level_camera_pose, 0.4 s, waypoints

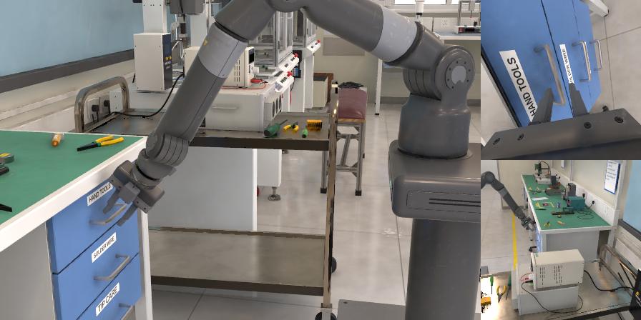R -282 466 1232, -58 77 27, 76 63 -17, 32. Camera 520, 0 27 96, 100 0 0
R429616558442577527576563483032

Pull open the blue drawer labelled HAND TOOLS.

R427619559442577527576563483032
